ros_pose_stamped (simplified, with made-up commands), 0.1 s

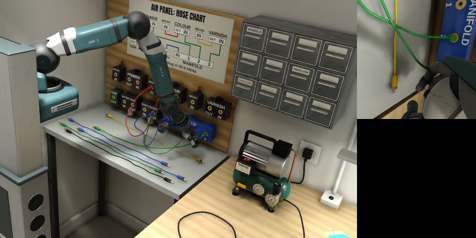R 530 -392 77, -1 -73 -69, 90 30 -33, 11, tips 18 28 106, 18 66 108, 6 44 74. Camera -746 -1068 897, 77 47 -43, 56 -82 10
pose: {position: {x: 0.5304, y: -0.3916, z: 0.0766}, orientation: {x: 0.485, y: 0.779, z: -0.339, w: 0.205}}
gripper: {position: 0.0114}
thumb: {thumb_x: 0.0179, thumb_y: 0.0284, thumb_z: 0.1060}
index: {index_x: 0.0176, index_y: 0.0658, index_z: 0.1079}
middle: {middle_x: 0.0057, middle_y: 0.0438, middle_z: 0.0740}

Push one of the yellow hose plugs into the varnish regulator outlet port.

pose: {position: {x: 0.5350, y: -0.3947, z: 0.0710}, orientation: {x: 0.578, y: 0.734, z: -0.288, w: 0.209}}
gripper: {position: 0.0117}
thumb: {thumb_x: 0.0180, thumb_y: 0.0290, thumb_z: 0.1062}
index: {index_x: 0.0175, index_y: 0.0654, index_z: 0.1075}
middle: {middle_x: 0.0057, middle_y: 0.0439, middle_z: 0.0739}
